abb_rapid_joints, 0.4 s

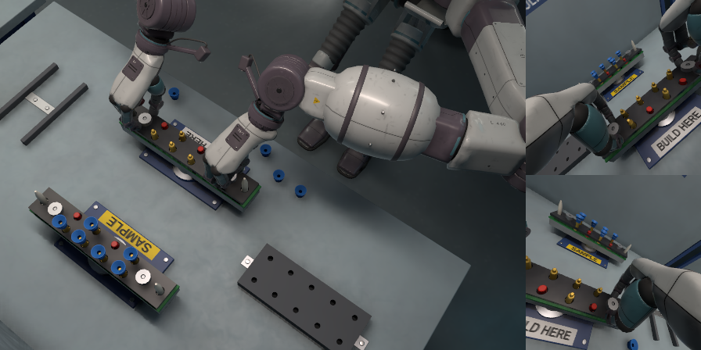R joints 141 47 -95 116 66 -83 77, 752 -142 103, -1 -2 -100, 99 -13 -1, 13, tips 21 35 152, 24 81 154, 9 55 79. L joints 138 46 -91 117 66 -76 67, 741 87 101, 0 0 -100, -99 14 0, 14, tips 23 -35 153, 24 -82 154, 9 -56 78. Torso joints 270. Base. Camera 1088 429 1058, -36 -27 -89, -63 78 2
T_ROB_R: MoveAbsJ [141.4,47.4,-95.4,115.9,65.5,-83.0,77.3], vmax, fine, tool0;
T_ROB_R: g_MoveTo 12.9;
T_ROB_R: Set_thumb [21.0,35.0,152.2];
T_ROB_R: Set_index [23.9,81.3,154.2];
T_ROB_R: Set_middle [8.8,55.3,78.7];
T_ROB_L: MoveAbsJ [138.1,45.8,-91.5,116.8,66.4,-76.2,66.8], vmax, fine, tool0;
T_ROB_L: g_MoveTo 13.7;
T_ROB_L: Set_thumb [23.2,-34.7,153.1];
T_ROB_L: Set_index [23.6,-81.9,154.4];
T_ROB_L: Set_middle [8.7,-55.7,78.4];
Set_torso [270.4];
Set_base [0.0,0.0,0.0];

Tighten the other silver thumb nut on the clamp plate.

T_ROB_R: MoveAbsJ [140.8,53.6,-94.8,112.0,82.3,-60.6,30.3], vmax, fine, tool0;
T_ROB_R: g_MoveTo 12.6;
T_ROB_R: Set_thumb [21.9,36.1,153.1];
T_ROB_R: Set_index [22.9,84.3,155.2];
T_ROB_R: Set_middle [8.8,54.3,92.7];
T_ROB_L: MoveAbsJ [140.1,36.0,-93.1,113.6,65.6,-101.9,105.3], vmax, fine, tool0;
T_ROB_L: g_MoveTo 9.3;
T_ROB_L: Set_thumb [21.2,-37.7,153.1];
T_ROB_L: Set_index [23.4,-79.0,154.4];
T_ROB_L: Set_middle [8.7,-54.7,93.4];
Set_torso [266.4];
Set_base [0.1,0.1,0.0];
